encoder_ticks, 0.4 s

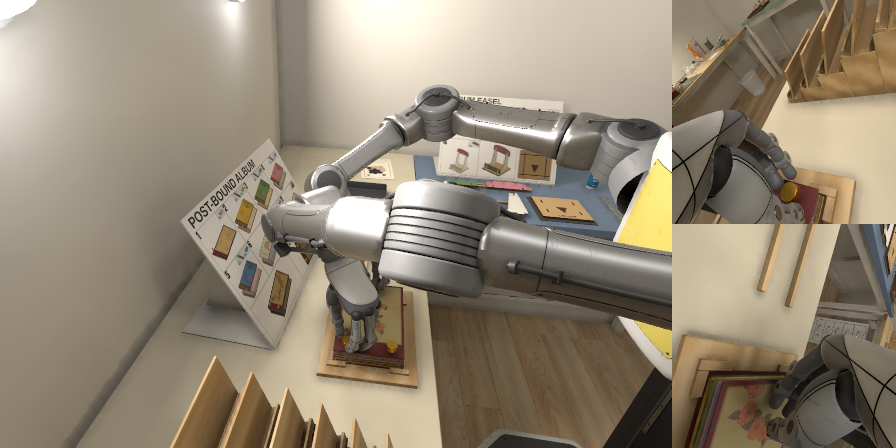R joints 81 49 -97 76 -47 90 -33, 537 -123 865, -28 72 -64, -69 -61 -39, 8, tips 17 38 135, 26 63 135, 7 63 135, -11 44 71. L joints 98 20 -109 61 -59 100 7, 573 33 863, 1 0 -100, 72 -69 0, 23, tips 15 -31 134, 25 -70 135, 7 -70 135, -11 -44 71. Torso joints 649. Base. Camera 535 551 1411, 11 -85 -52, -99 -15 4
2973,2609,939,2914,1518,3071,1671,8,17,38,135,26,63,135,7,63,135,-11,44,71,3161,2275,805,2741,1382,3189,2131,23,15,-31,134,25,-70,135,7,-70,135,-11,-44,71,649,0,0,2048

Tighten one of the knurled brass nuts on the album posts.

2973,2609,939,2916,1517,3071,1671,13,16,38,135,28,73,138,7,62,136,-11,44,72,3101,2361,831,2739,1586,3079,2530,14,16,-35,134,25,-66,135,7,-64,135,-11,-44,71,646,0,0,2048
